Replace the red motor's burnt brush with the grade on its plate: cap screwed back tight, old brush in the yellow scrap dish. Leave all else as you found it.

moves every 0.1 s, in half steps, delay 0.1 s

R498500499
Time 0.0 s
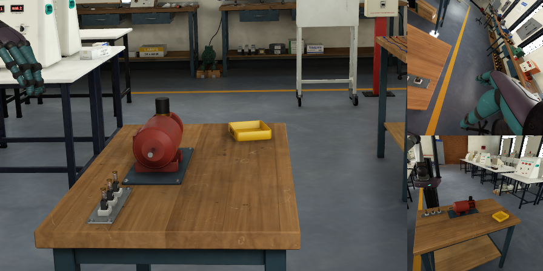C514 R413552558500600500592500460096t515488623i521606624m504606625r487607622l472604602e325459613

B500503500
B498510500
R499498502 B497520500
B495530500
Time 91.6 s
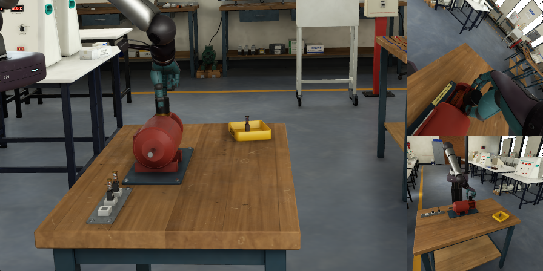C514 R470592709501600500487500599045t515516624i524577626m506577625r490540566l478539560e413480676

R501498498499348502500
R503498499499348502500
R503498499499348502500
R503498502499352502500e535524578
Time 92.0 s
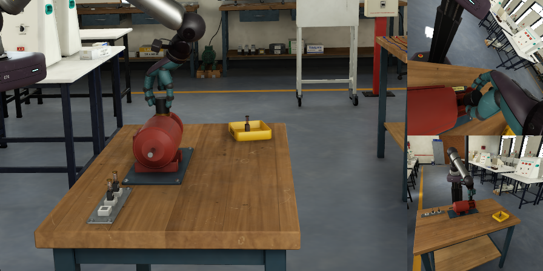C514 R470592708501600500419501559045t515516624i524577626m506577625r490540566l478539560e423490683

R503498502499386502500
R502498504500430500500
R502498501500468500500
hold
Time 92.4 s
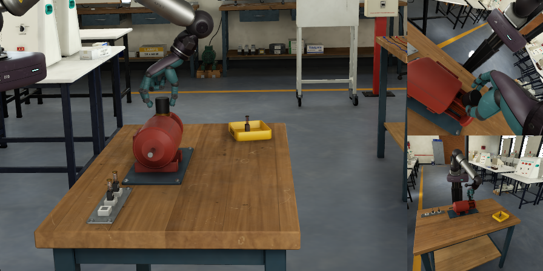C514 R470592708500600500400500497045t515516624i524577626m506577625r490540566l478539560e427493692

hold
hold
R497498501500502500500t500504500i500495500m500497500
R498498499500504500500t500506500i500494500m500494500
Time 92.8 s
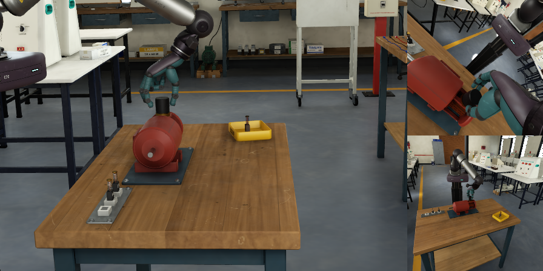C514 R471592708500600500400500492045t515516624i524577626m506577625r490540566l478539560e427493693

R498498499500502500500t501512498i499493499m500495499r500500499l500500499
R497500498500500500500t502527493i498487497m500488497r500500497l501500497
R496500500500498500500t504540484i498481494m499483493
R494498498500506500500t504541482i498481493m499483493r500500497l501501497
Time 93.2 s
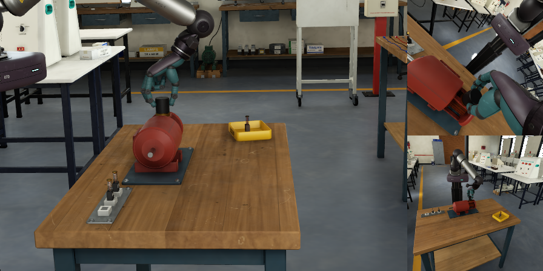C514 R471592708500600500400500493032t515523624i523569625m506570624r490540565l479539559e428493693

R493498500500544500500t505543481i498479493m499481493r500500497l501501497
R493498500500588500500
R493498500500624500500r500500497l500500498
R494498498500642500500m500482493r500500497l500500498
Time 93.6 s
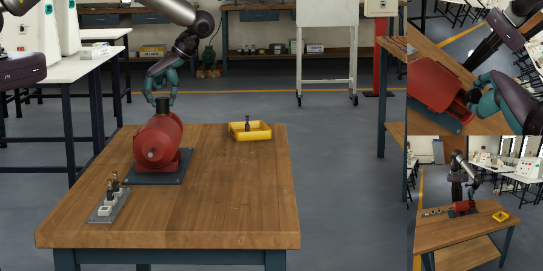C514 R471592708500600500400500509029t515524624i524567625m505568624r490540561l479540555e427493691

R496498500502650501500t504540483i497482494m501484493l500500498e455464433
R496500500502652501500t504537485i498484495m501486494r500501497l500501498
R496498500503654499500t504534487i498485496m500487495
R496498500503654499500t504532488i498486496l500501499
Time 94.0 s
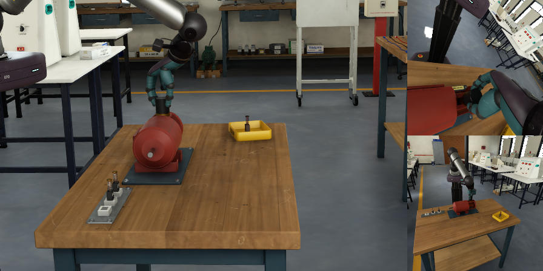C514 R471592708500600499433501575029t514524624i523567625m506569624r490540558l479540552e421488681

R496498500503654499500t505531489i498487496m499487495r499501499l500501499
R497500498502654501500t505530490m500488496
R498498499502656501500t505529490i498487496r500502499e429432492
R498498499500656500500
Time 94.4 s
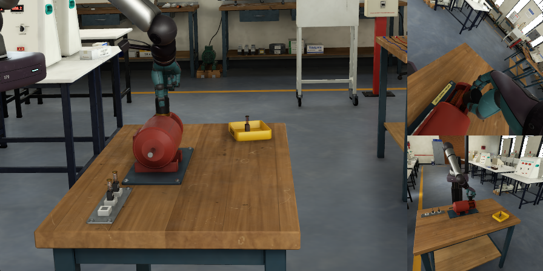C514 R471592709500600500507500600030t514524624i524567625m506569624r490542556l478542551e410478675

R497498498500654500500t504531489i498486496m499487495
R497500498500650500500t504536486i498484494m499485494
R493500496499650502500t504537485e465506444
R493500496499650502500e489524447
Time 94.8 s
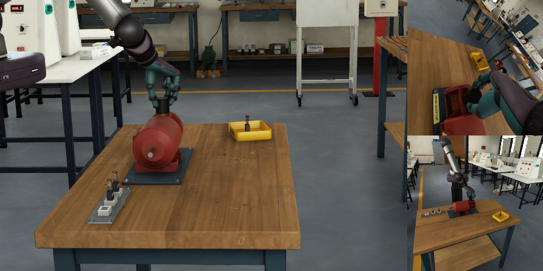C514 R471592709500600501577499564029t516524624i523567625m506568624r490543556l478542551e401470673

R493500496499652502500t504538485i498483495m500485494
R493498496498654499500t504539483i498482494m500483493
R495498497498654499500i497481494e566526550
R495498497498654499500i497481494
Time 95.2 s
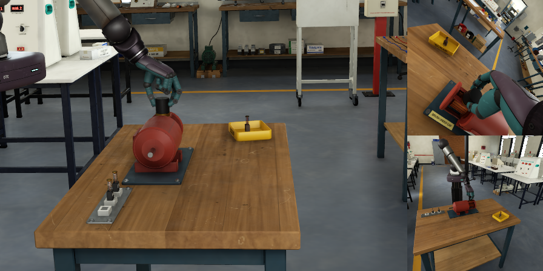C514 R471592709499600501600501490029t516524624i524568625m507569624r490543556l478542551e401473669

R494500498498654499500t504539484
R492500497497654501500
R492500497497654501500t504537485i498483495m499485494
R492500497499654502500t504535487i498485496m499486495
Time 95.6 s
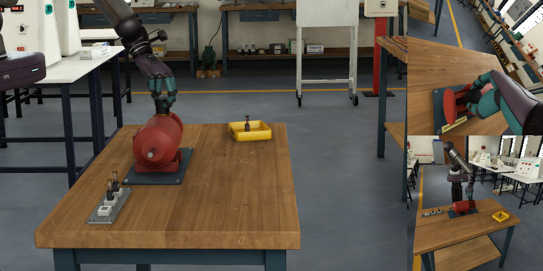C514 R472592708501600501569500428029t515524624i524567625m507569624r490543556l478542551e413478679

R492500497499652502500t504533488
R492500497499652502500t504532489i498486496m499488496
R491500499501652503500t503530490i498487496
R493500500501652503500t503529490i498488496m499489496
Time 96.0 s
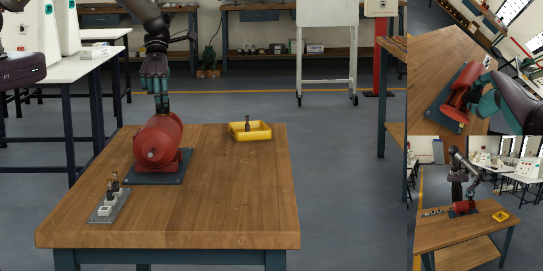C514 R471592708501600500486501401029t515524624i524567625m506569624r490543556l478542551e422487687

R493500500501634503500
R493500500501614503500t504533488i498486495m500487495
R493498500501594503500t504537485i498483494m500485494
R494498498501586503500t505539483i497482494m499484493e508540469
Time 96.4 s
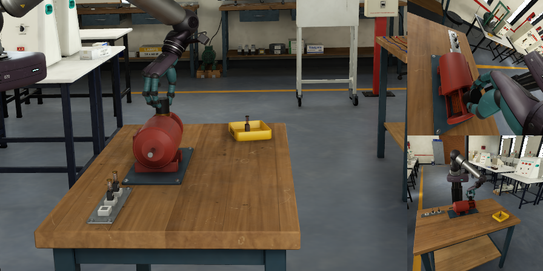C514 R471592708501600500423501436030t515524624i524567625m506569624r490543556l478542551e427495687

R493498500501582503500
R493498500502582501500t508539484i497483495
R492498502500580500500
R493498503500578500500t511537485i497485495m500484494
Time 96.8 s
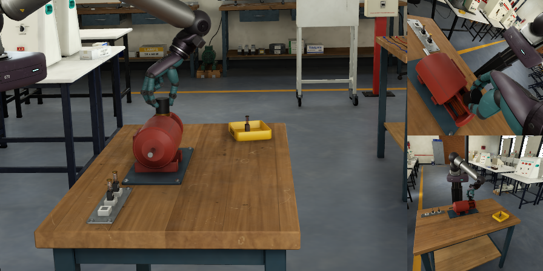C514 R471592708500600500403500474029t511524624i524566625m506569624r490543556l478542551e428500683

R493498503502560501500t512534487i497487496m500486495
R493498503502538501500t515531490i497489497m500487496
Rt519528491i497491497m499488496
Rt521526492i497493497m499489496
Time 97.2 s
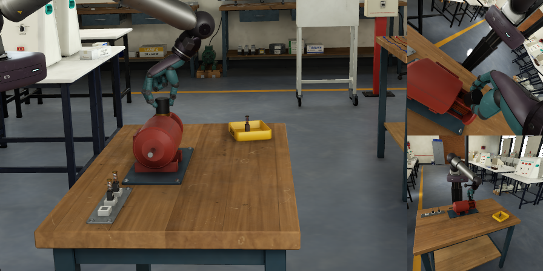C514 R471592707500600499400500507027t504525623i525564625m507570624r490543556l478542551e427501678

Rt521523494i497494498m499490497
Rt520521494i497494498m499491497
Rt515518496i498494499m499492498
R495498504502502501500t505507499i499497499m500497499
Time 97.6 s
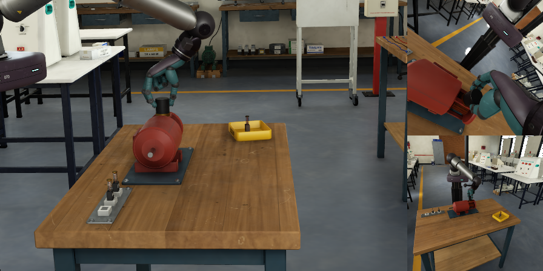C514 R471592708500600500400500509029t509524623i525567625m506569624r490543556l478542551e427501678

R495500497500500500500t496500499i501499499m501502500
Rt496498499i500501499m501505500
R497496498501504498500t497497499i500503500m500506500
R496478500t503485500i500516501m500516501r500499502l500499501
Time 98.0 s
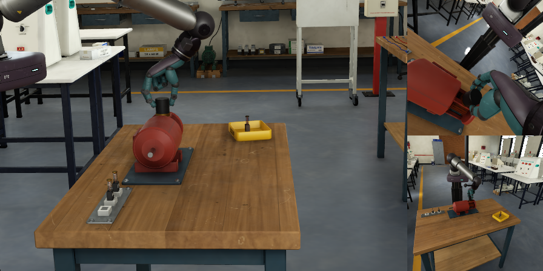C514 R471592708500600500400500509034t506521623i525568624m507571624r490543556l478542551e427502678

R496454500500500500500t507479501i499520501m500518501r500498506l500498505
R488430500500478500500t507485501m500513500r500499504l500499504
R479416499500452500500t505494501i499508500m500505500r500499503l500499503
R471416500500424500500t502501500r500498504l501498503
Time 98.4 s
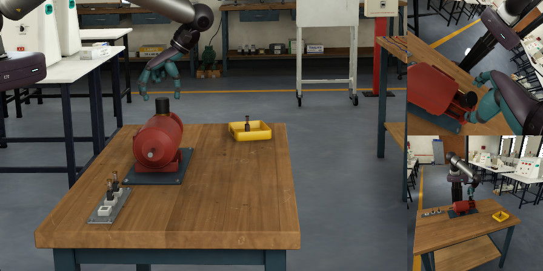C514 R470586708500600500400500506071t513503624i524588625m507589625r490541561l478540555e425499678

R465422499500404500500t502501500
R462428499500392500500t501501500l501499503
R458432499499388502500r500500502
R458436499499396502500
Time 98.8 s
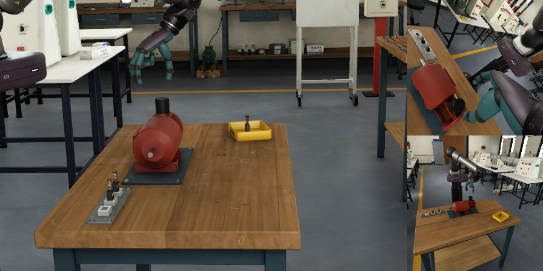C514 R465574708500600501409501458070t515504624i524589626m507589625r490539564l479538558e421488681

R460440500497410501500r500501501l500501501
R469456499498436499500
hold
hold
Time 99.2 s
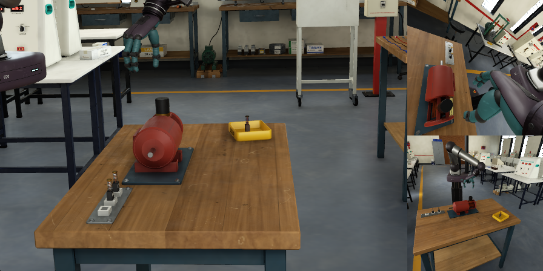C514 R460565708500600500438500422070t515504624i524589626m507589625r491540566l479539559e414478682

hold
R497498498
hold
hold
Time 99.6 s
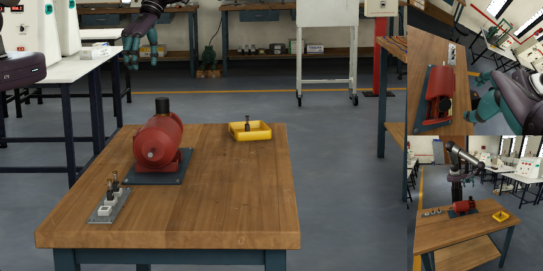C514 R460565708500600500441500419070t515504624i524589626m507589625r491540566l479539559e412476682

hold
hold
hold
hold
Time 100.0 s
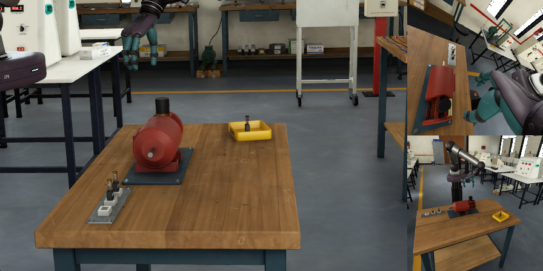C514 R460565708500600500441500419070t515504624i524589626m507589625r491540566l479539559e412476682

hold
hold
hold
hold
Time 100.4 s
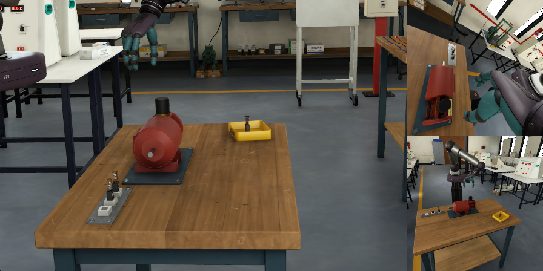C514 R460565708500600500441500419070t515504624i524589626m507589625r491540566l479539559e412476682

done
